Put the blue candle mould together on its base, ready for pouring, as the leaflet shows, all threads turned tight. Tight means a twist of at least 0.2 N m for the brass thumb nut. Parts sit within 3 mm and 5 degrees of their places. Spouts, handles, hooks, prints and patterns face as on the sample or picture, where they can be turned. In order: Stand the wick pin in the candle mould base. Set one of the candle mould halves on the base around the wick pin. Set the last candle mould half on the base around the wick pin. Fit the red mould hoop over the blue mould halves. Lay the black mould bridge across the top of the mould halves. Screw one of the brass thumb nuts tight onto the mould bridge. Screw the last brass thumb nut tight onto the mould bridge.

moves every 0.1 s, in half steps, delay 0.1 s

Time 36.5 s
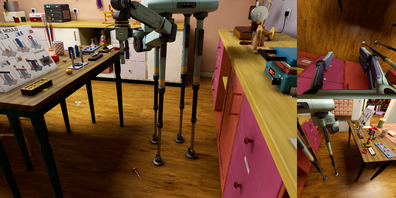C526 R471569496500600500497500600072e523547556

B474489581
B475489580
B475490577
B477491573
B479491567
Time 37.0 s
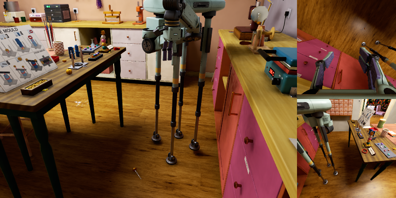C526 R526568491499600500469500595072e560547563

B481492560
B483493552
B486495543
B489496533
B493497523
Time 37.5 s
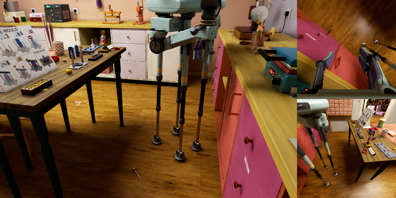C526 R563568496499600500451500587072e584547574

B496499513
hold
hold
hold
hold
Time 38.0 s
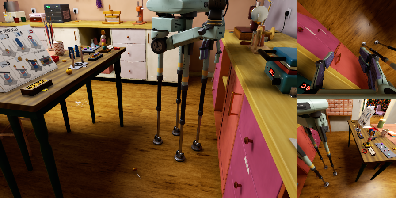C526 R569569497500600500448500586072e589547577

hold
hold
R500504500
R500512500e500512500
R500522500e500522500
R500530500e498532500
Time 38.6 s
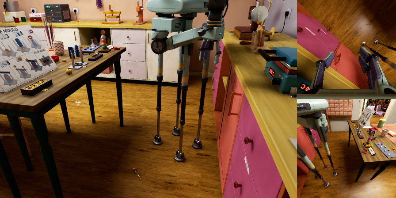C526 R569570497500600500448500586072e589548577

R500534500e498536500
R500544500e500546500
R500550500e502548500
R500560500e504554503
R500556500e502552502
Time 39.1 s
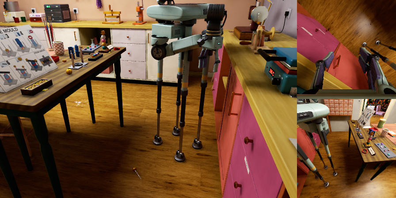C526 R569581497500600500448500586072e589558577

R500552500e502550500
R500542500e500542500
R500542500e500542500
R500540500e498542500
R500542500e500544500
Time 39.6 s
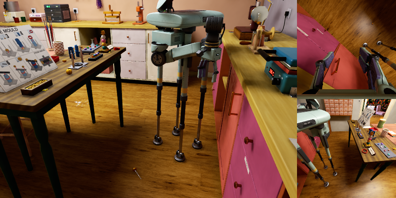C526 R569594497500600500448500586072e589571577

R500542500e500542500
R500542500e500542500
R500544500e500544500
R500542500e500544500
R500542500e500542500
